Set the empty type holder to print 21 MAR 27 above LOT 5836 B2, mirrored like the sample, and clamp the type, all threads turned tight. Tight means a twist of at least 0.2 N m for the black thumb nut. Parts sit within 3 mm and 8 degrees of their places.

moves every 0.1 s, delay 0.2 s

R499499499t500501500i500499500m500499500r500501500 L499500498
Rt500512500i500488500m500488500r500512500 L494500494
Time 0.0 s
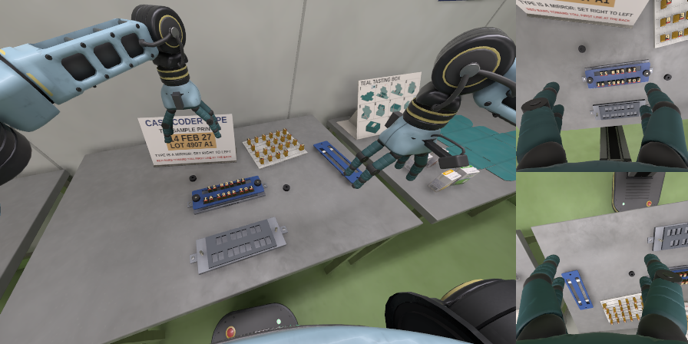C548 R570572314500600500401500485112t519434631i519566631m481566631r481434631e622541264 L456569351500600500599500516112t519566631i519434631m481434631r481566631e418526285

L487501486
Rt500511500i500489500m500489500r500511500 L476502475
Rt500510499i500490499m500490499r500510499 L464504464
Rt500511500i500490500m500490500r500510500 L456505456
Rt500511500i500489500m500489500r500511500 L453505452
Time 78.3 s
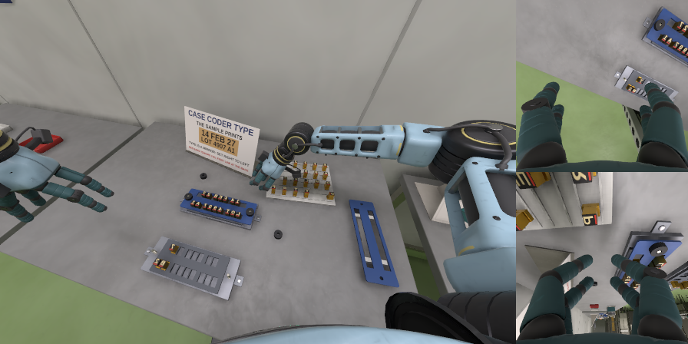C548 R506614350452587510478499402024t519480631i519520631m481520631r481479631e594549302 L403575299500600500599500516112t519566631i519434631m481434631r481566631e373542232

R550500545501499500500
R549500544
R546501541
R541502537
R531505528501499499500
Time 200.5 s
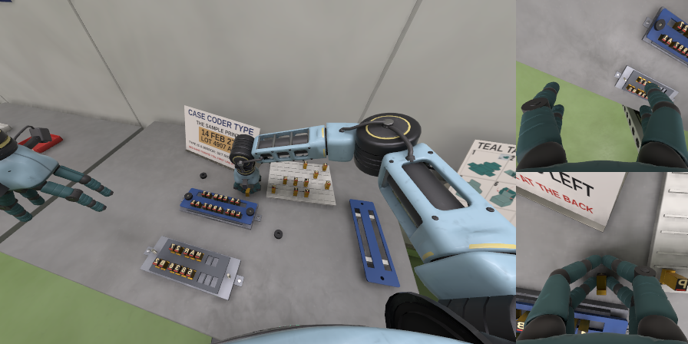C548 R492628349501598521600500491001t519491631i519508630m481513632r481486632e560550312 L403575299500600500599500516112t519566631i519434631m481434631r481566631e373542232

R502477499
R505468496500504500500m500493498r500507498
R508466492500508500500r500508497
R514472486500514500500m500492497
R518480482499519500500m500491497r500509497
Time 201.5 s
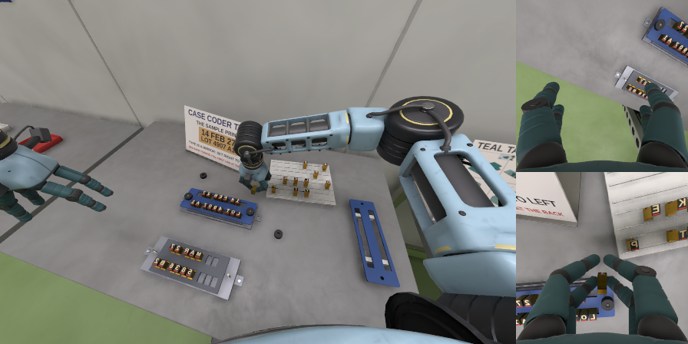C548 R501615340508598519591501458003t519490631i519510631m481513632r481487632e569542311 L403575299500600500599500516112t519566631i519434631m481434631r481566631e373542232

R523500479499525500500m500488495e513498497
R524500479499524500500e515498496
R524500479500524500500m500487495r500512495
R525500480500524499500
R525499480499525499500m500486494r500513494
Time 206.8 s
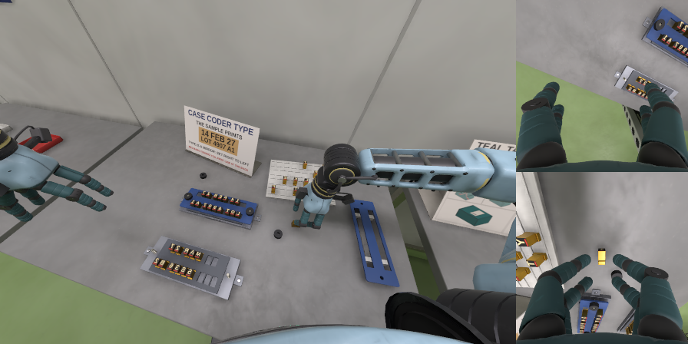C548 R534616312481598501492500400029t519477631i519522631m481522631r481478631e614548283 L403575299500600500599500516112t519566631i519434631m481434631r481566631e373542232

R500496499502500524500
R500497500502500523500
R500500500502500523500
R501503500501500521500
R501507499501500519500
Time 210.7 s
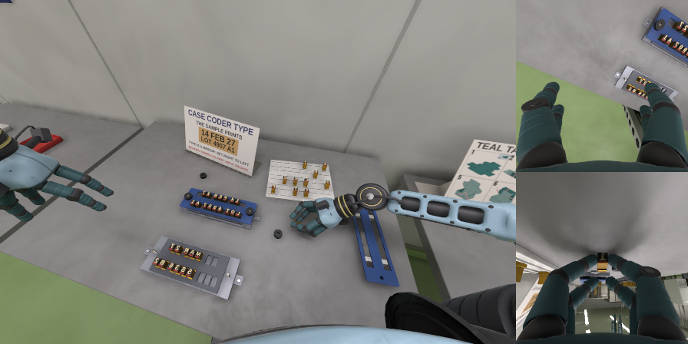C548 R532627313427569505493500400011t518487632i519515632m481512631r481488631e623555264 L403575299500600500599500516112t519566631i519434631m481434631r481566631e373542233

hold
Rt500508497i500486494m500494497r500506497
Rt500505498i500489495m500497498r500503498
R501497499t500506498i500488495m500496498r500504498
R501495499t500507497
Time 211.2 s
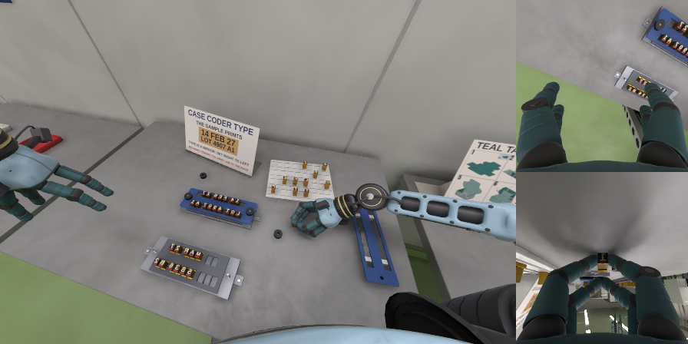C548 R532627313427569505493500400009t518488631i519514631m481506628r481494628e623555264 L403575299500600500599500516112t519566631i519434631m481434631r481566631e373542232

R500491499t500508497
R500487499m500495498r500505498
R500483499
R500480499t500509497i500486494m500493497r500507497
R500478500t500511495i500483492m500491495r500509495
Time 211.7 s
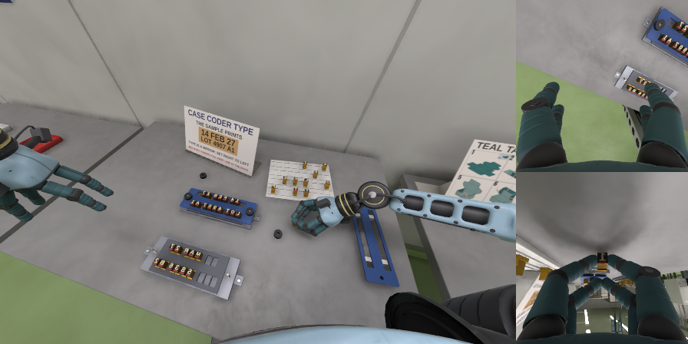C548 R532623312427569505493500400009t518488631i519513631m481506628r481494628e624555262 L403575299500600500599500516112t519566631i519434631m481434631r481566631e373542232

R500479499t500512495i500480491m500488494r500512494
R500484499t500514493i500478489m500486492r500514492
Rt500515493i500476487m500484491r500516491
Rt500517491i500473485m500482489r500518489
Rt500517492m500481489
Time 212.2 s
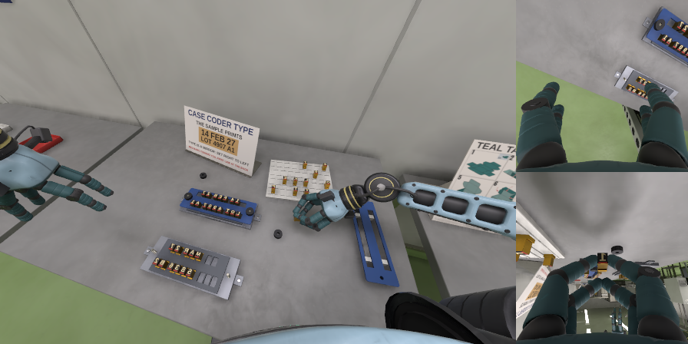C548 R532616313428569505493500400008t518489630i519513631m481506628r481495628e624554259 L403575299500600500599500516112t519566631i519434631m481434631r481566631e373542232

Rr500519489
Ri500472484
R500500499500499499500
R499499499500497495500
R498498499500495491500
R498497500500492486500
R497497500500490482500
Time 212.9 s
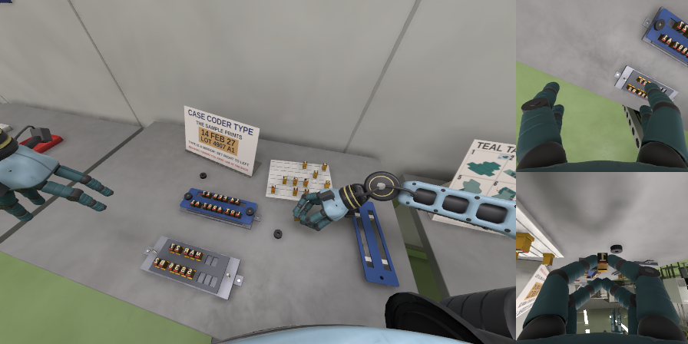C548 R532616313429571503495500400008t518489630i519513630m481505628r481495628e624554261 L403575299500600500599500516112t519566631i519434631m481434631r481566631e373542233

R497497500501488480500e488491533 Le500500500
R497498499502488480500
R498498499503488480500
R498498498503488480500
R498498498504488480500e480486533
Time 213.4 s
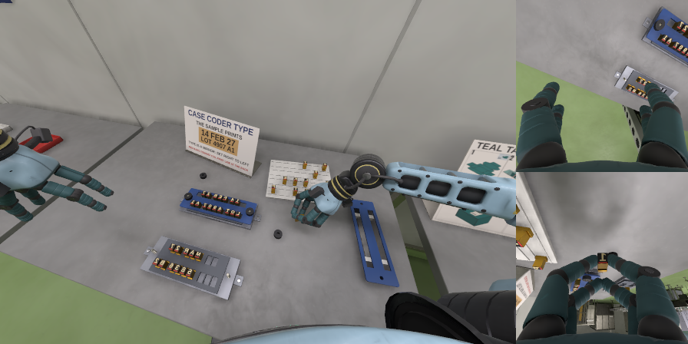C548 R531615312450586494511500401008t518489630i519513630m481505628r481495628e619551273 L403575299500600500599500516112t519566631i519434631m481434631r481566631e373543232

R498498498505488480500
R498498498506489480500
R498498498506489480500
R499499497507488480500
R499499497507488481500
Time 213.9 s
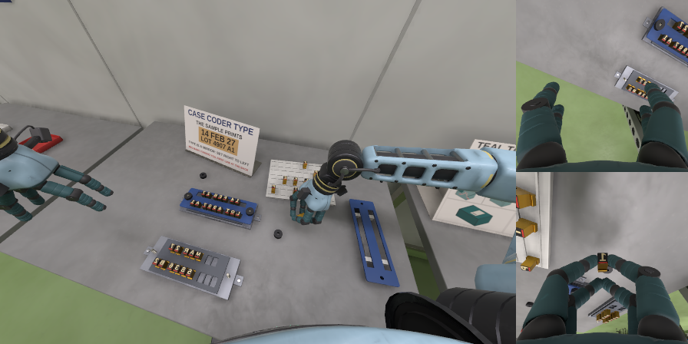C548 R531615312479598494528500404008t518489630i519513630m481505628r481495628e611545287 L403574299500600500599500516112t519566631i519434631m481434631r481566631e373542232

R499500497508488481500
R500501497509488482500
R500501497510488482500
R500502497510488482500
R500503497511488482500e464488521
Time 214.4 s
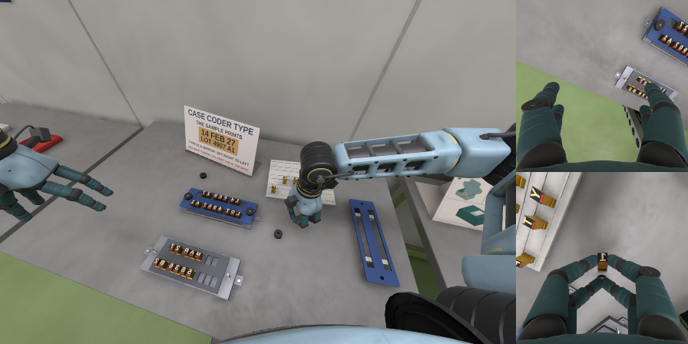C548 R531615311507600504544500410008t518489630i519513630m481505628r481495628e599540297 L403574299500600500599500516112t519566631i519434631m481434631r481566631e373542232

R501505497511488483500
R501507497511489485500
R502511497509490487500
R502515498508493490500
R502519498505495493500
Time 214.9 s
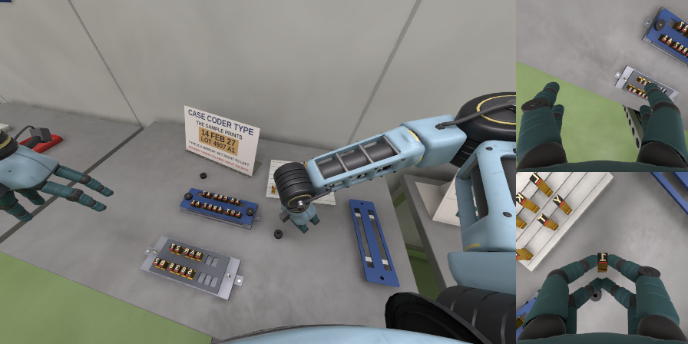C548 R532617311529593522559500419008t518489630i519513630m481505628r481495628e585537305 L403575299500600500599500516112t519566631i519434631m481434631r481566631e373543232

R501521499
R501519499
hold
R501505498
Rt500511496i500479490m500489494r500512494
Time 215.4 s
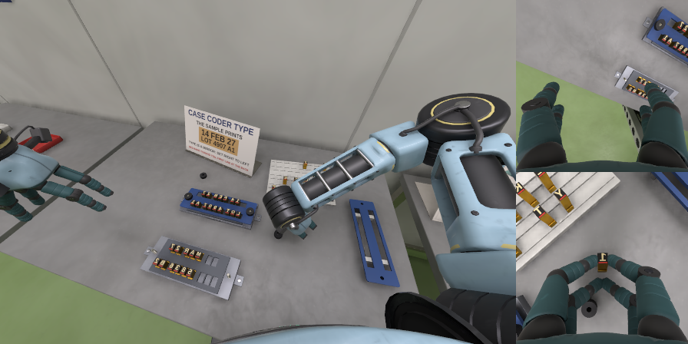C548 R532625311535589529563499423008t518489630i519513630m481505628r481495628e579541308 L403575299500600500599500516112t519566631i519434631m481434631r481566631e373543232

Rt500506498i500487494m500496498r500504498
hold
R501500500
R501503500m500495498
R502505500501500501500
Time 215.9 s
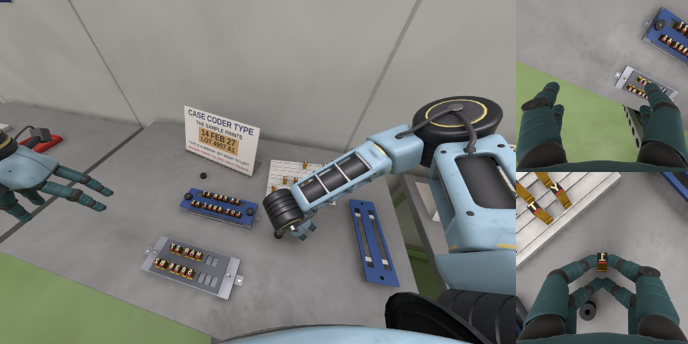C548 R532626310535589529564500423009t518488631i519513630m481506628r481494628e579541308 L403575299500600500599500516112t519566631i519434631m481434631r481566631e373543232

R502506499
R501505499
R500504498
R499503498
R498502497
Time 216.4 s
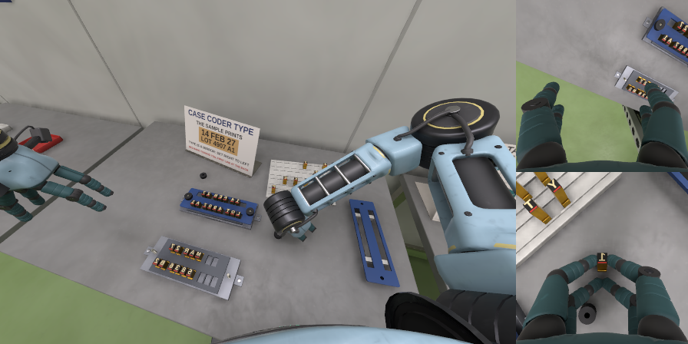C548 R533628311535589529564501423009t518488631i519513630m481506628r481494628e579542308 L403575299500600500599500516112t519566631i519434631m481434631r481566631e373543232

R498501497
R498501497t500510496i500485493m500492496r500508496
R499501497t500512495i500482492m500489495r500511495
Rt500514494i500479490m500486493r500513493
R500501498t500515493i500477488m500484491r500516491
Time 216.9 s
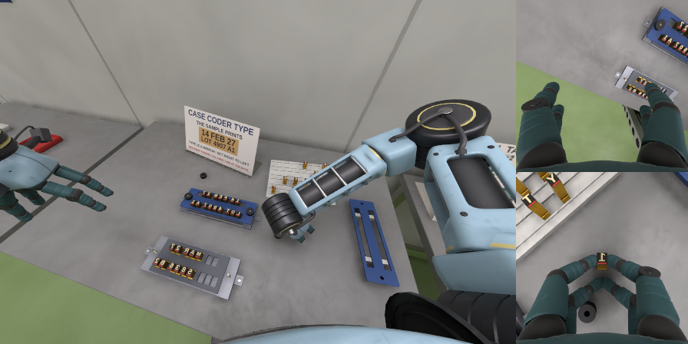C548 R531628310535589529564501423008t518488631i519513630m481506628r481494628e578543309 L403575299500600500599500516112t519566631i519434631m481434631r481566631e373543232

Rt500517492i500474486m500482490r500518490
Rt500518491i500473485m500481489r500519489
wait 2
Rt500509496i500486494m500490495r500510495
Rt500499500i500499500m500501500r500499500
Rt500498500i500502500m500502500r500498500
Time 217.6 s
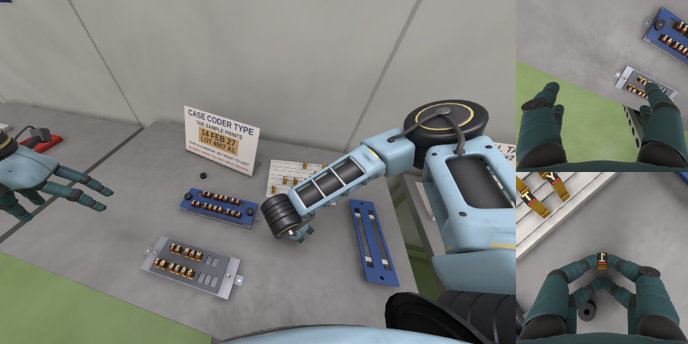C548 R531628310535589529564501423008t518488630i519513630m481505628r481495628e577543309 L403575299500600500599500516112t519566631i519434631m481434631r481566631e373543232

Rt500496500i500504500m500504500r500496500
Rt500491500i500510500m500511501r500489501
Rt500490500i500511500m500516503r500484503
Rt500493500i500506500m500518503r500482503
Rm500518503r500482503
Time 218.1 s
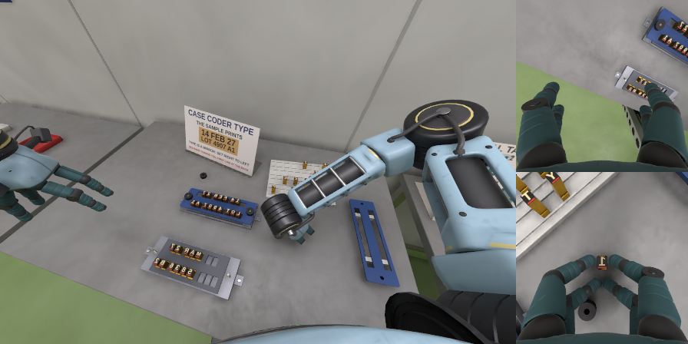C548 R531628310534589529564501423025t518479631i519521631m481512628r481488628e578543309 L403575299500600500599500516112t519566631i519434631m481434631r481566631e373543232

Rm500516503r500485503
Rm500514503r500487502
Rr500490502
Ri500500501m500510503r500493502
Rm500509503
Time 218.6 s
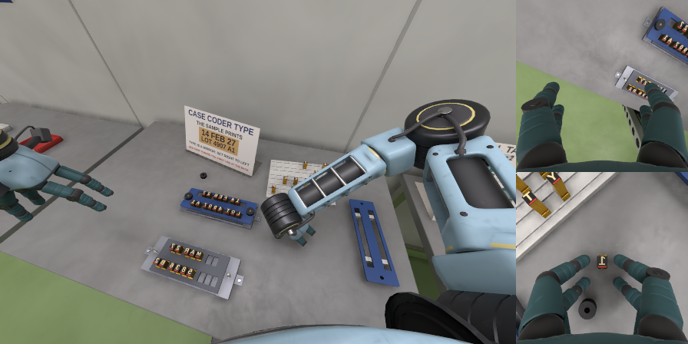C548 R531628310534589529564501423030t518477631i519523630m481525630r481472631e578543309 L403575299500600500599500516112t519566631i519434631m481434631r481566631e373543233

Rm500508503r500497502
R502502500r500499501
R502500500m500507502r500500501
R502497500r500501501
R503492499m500505502r500503501
R502487499r500505500
R501483499m500495499r500505499
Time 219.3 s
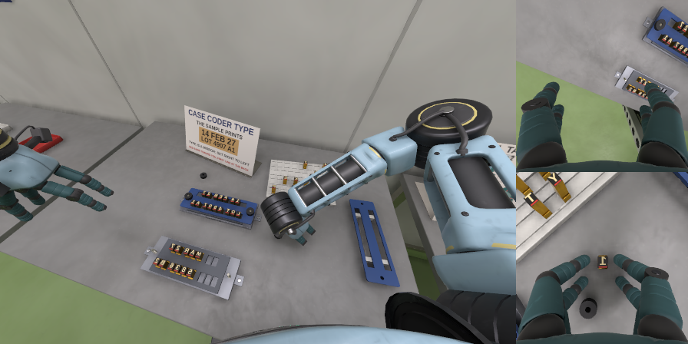C548 R531627310534589529564501423031t518477631i519523631m481530633r481472633e578542309 L403575299500600500599500516112t519566631i519434631m481434631r481566631e373542232

R501485499m500493498e501489497
R501490499m500493498r500502499
Rr500501499
hold
hold
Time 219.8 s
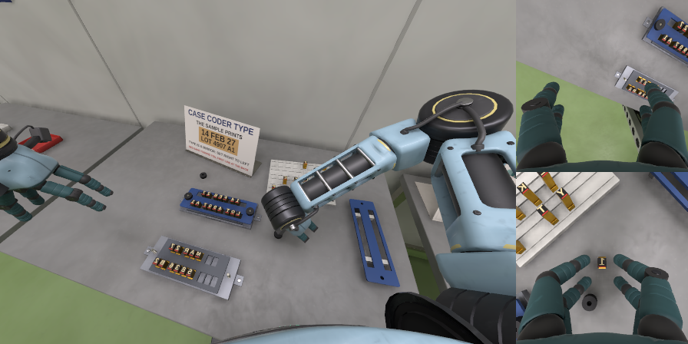C548 R531621310534589529564501423031t518477631i519523631m481524631r481477632e579538308 L403574299500600500599500516112t519566631i519434631m481434631r481566631e373542232

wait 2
R501491499
R501483499
R501477499
R501478499
R501485499
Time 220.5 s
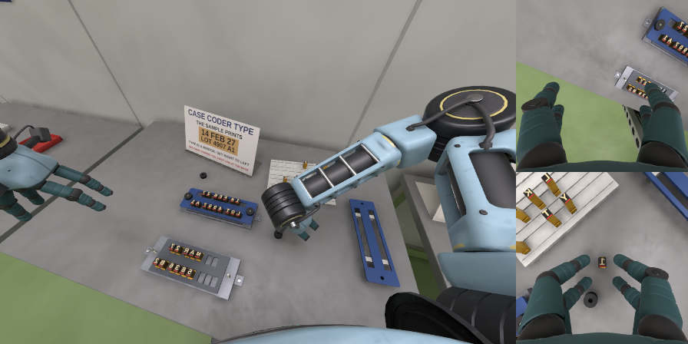C548 R531617309534589529564501423031t518477631i519523631m481524631r481477631e580536307 L403574299500600500599500516112t519566631i519434631m481434631r481566631e373542232

hold
hold
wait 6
R501498499 L501497499
R501492499e500492500 L501491499e500490501
R502483499e500483500 L501482499e500481501
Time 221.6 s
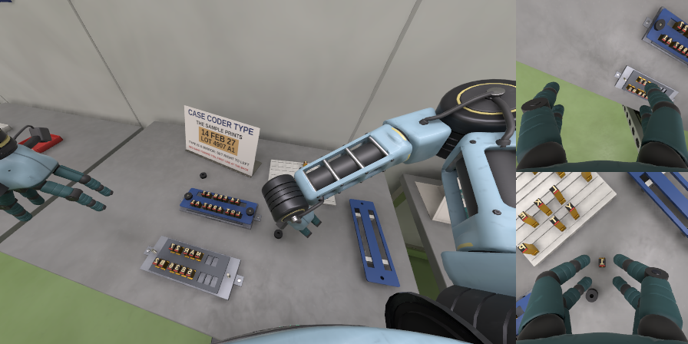C548 R531613309535589529564501423031t518477631i519523631m481524631r481477631e581534306 L403574299500600500599500516112t519566631i519434631m481434631r481566631e373542232

R501474499e501474500 L501474499e500473501
R501468499e501471499 L502467499e500471502
R501468499e501471499 L502468499e500471502
R501470500e501472499 L501469499e500472502
R501473500e500474500 L501473499e500473501
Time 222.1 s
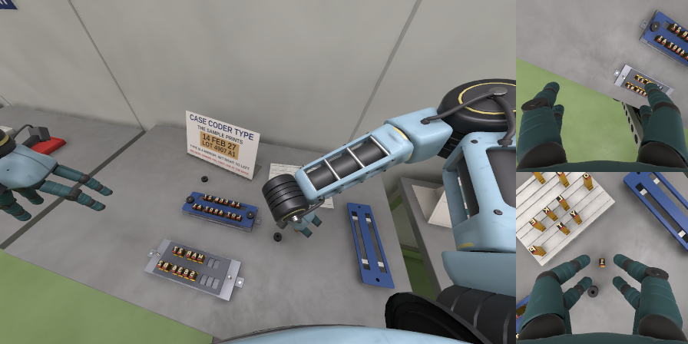C548 R531612309534589529564501423031t518477631i519523631m481524631r481477631e582532306 L403573299500600500599500516112t519566631i519434631m481434631r481566631e373541233

R501475500e500475501 L501475499e500474501
R501480499e498477502 L501480499e500475499
L501488499
hold
hold
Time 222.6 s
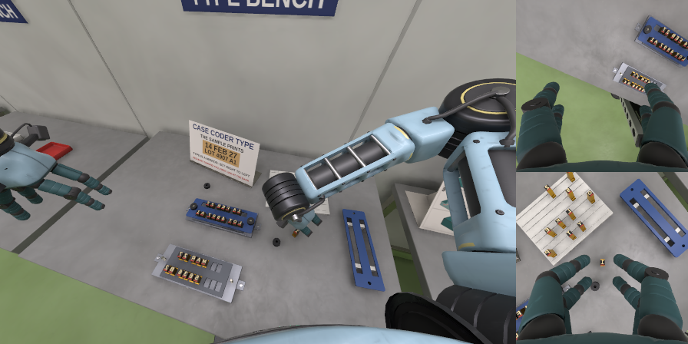C548 R531613310534589529564501423031t518477631i519523631m481524631r481477631e582534306 L403574299500600500599500516112t519566631i519434631m481434631r481566631e373542232

hold
R501501500498505503500t500503501i500497500m500496500r500503500
R500504501495512506500t500505499i500490497m500490497r500509498
R499508503493521511500t500503500i500497500m500497500r500503500
R499511505491528515500t500507498i500489497m500489497r500510497
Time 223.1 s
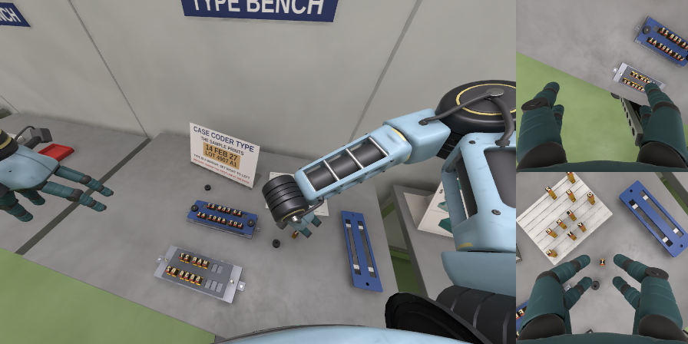C548 R531614310534590527561501421028t518478631i519522631m481522631r481478631e583535306 L403575299500600500599500516112t519566631i519434631m481434631r481566631e373542232

R500514506491533518500t500500501i500502501m500502501r500498501
R501514506492535521500
R502515506495535522500t500497501
R503515505497535522500e537515478
R504515505500536522500
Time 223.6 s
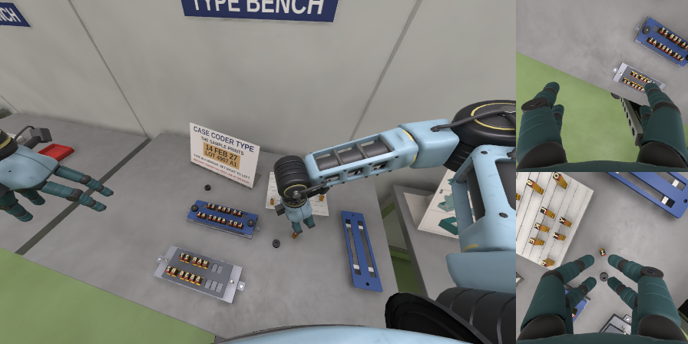C548 R530619311518598504522500403021t518481631i519518631m481518631r481482631e595543301 L403575299500600500599500516112t519566631i519434631m481434631r481566631e373542232

R504515505502536522500i500501500
R505515504504536522500
R505515503506535522500
R506516502508535521500
R506518501510535520500
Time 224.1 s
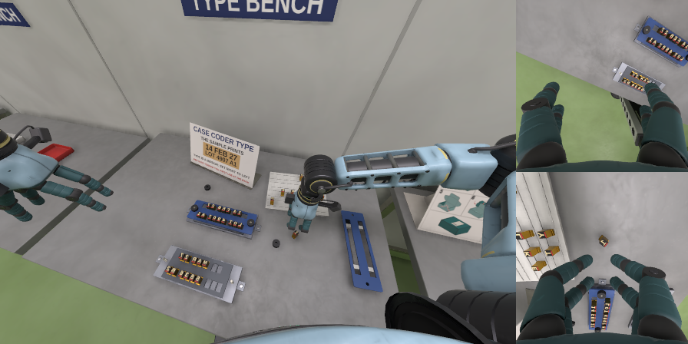C548 R531626314487599505470501405023t518480631i519520631m481519631r481480631e609549289 L403575299500600500599500516112t519566631i519434631m481434631r481566631e373542232

R506519499511532517500
R505519498511529514500
R503518498510522511500
R502516498507516507500
R501511499504509504500
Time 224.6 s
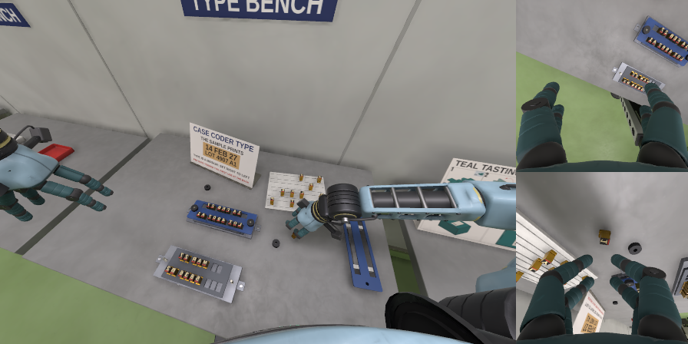C548 R533634315471591530429500429024t518480631i519520631m481519631r481480631e617556278 L403574299500600500599500516112t519566631i519434631m481434631r481566631e373542232

R500505499502504502500
hold
hold
R501500499
hold
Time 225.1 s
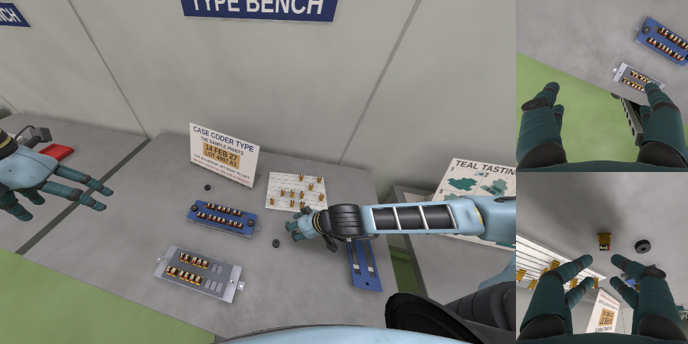C548 R533637315469588537422500437024t518480631i519520631m481519631r481480631e617558277 L403575299500600500599500516112t519566631i519434631m481434631r481566631e373542232

R500503498500499500500
R498508496501498500500
R498514496501497500500
R499517497
R499515498
R500511499
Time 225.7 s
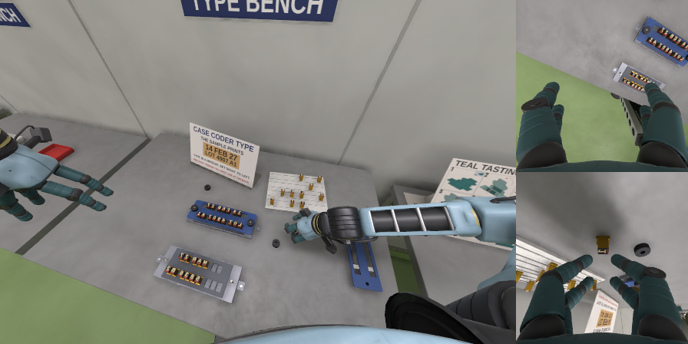C548 R532641315469587537424500436024t518480631i519520631m481519631r481480631e616560278 L403574299500600500599500516112t519566631i519434631m481434631r481566631e373542232

R500506499
hold
hold
R501500499
hold
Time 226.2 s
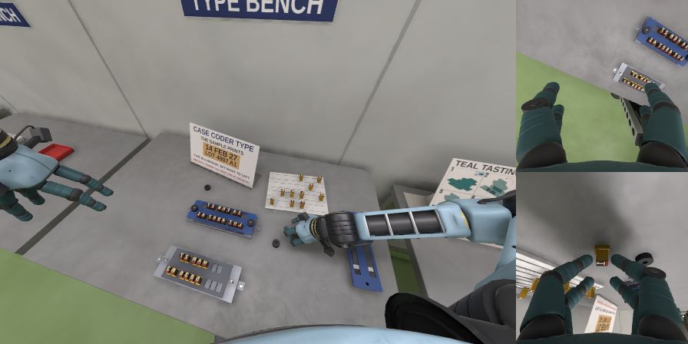C548 R532645314468587537424500435024t518480631i519520631m481519631r481480631e616561279 L403574299500600500599500516112t519566631i519434631m481434631r481566631e373542232

hold
Rt500505500i500495500m500495500r500505500
hold
Rt500505500i500495500m500495500r500505500
Rt500505500i500495500m500495500r500505500
Rt500505500i500495500m500495500r500505500
Rt500500499i500499500m500495500r500505500
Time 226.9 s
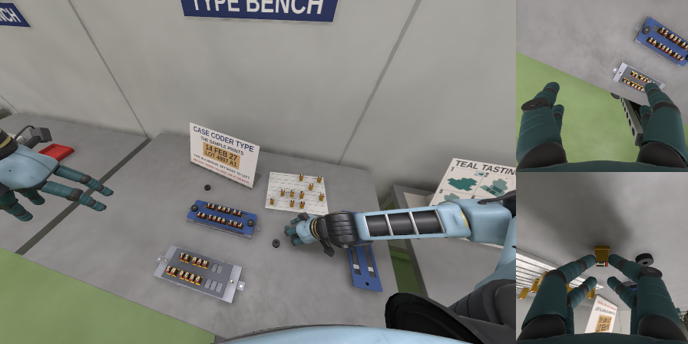C548 R532645314468587537424500435014t518485631i519515631m481514631r481485631e616561279 L403574299500600500599500516112t519566631i519434631m481434631r481566631e373542232

Rt500499500m500495500r500505500
Ri500500499m500495500r500505500
Rm500495500r500505500
Rt500502499i500497499m500499499r500501499
Rt500507497i500489496m500492496r500508496
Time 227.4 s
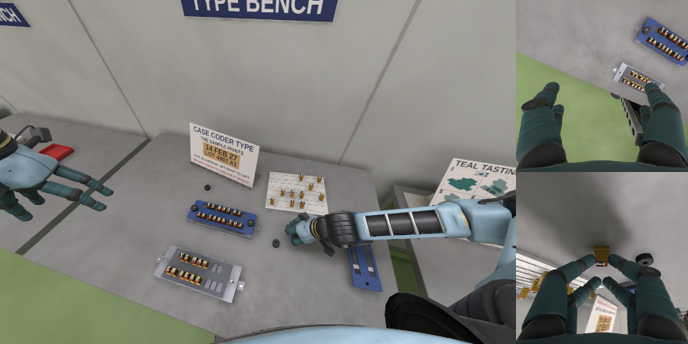C548 R532645314468587537424500435015t518485632i519516631m481507631r481492631e616561279 L403574299500600500599500516112t519566631i519434631m481434631r481566631e373542232

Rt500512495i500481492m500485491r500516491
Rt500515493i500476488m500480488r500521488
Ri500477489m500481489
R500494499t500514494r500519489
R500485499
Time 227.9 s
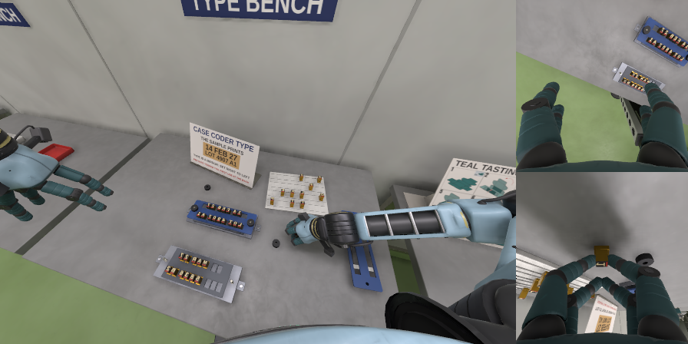C548 R532645314468587537424500435010t518487630i519513631m481505629r481495630e616561279 L403574299500600500599500516112t519566631i519434631m481434631r481566631e373542232

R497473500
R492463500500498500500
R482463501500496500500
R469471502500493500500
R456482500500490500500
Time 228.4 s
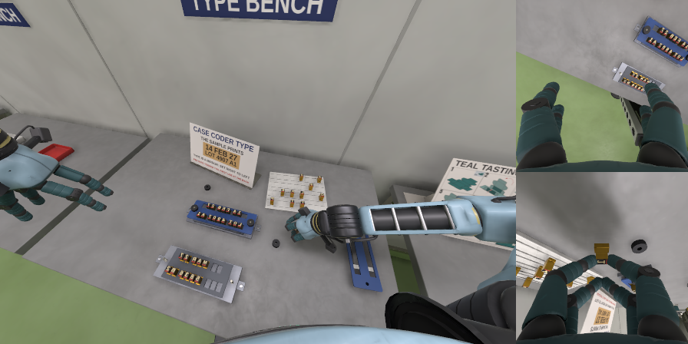C548 R530634315468587537425500434010t518487630i519513631m481505629r481495630e617558278 L403574299500600500599500516112t519566631i519434631m481434631r481566631e373542232

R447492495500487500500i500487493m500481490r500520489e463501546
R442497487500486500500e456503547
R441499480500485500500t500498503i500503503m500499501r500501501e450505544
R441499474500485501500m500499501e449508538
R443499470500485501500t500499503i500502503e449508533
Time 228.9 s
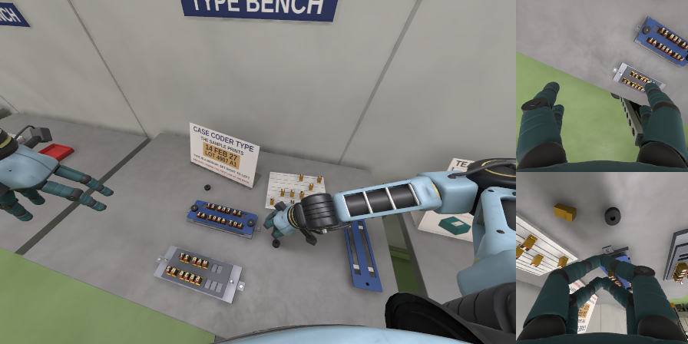C548 R508630312463588530438500422000t518493628i519505628m481506630r481494630e602559296 L403575299500600500599500516112t519566631i519434631m481434631r481566631e373542232

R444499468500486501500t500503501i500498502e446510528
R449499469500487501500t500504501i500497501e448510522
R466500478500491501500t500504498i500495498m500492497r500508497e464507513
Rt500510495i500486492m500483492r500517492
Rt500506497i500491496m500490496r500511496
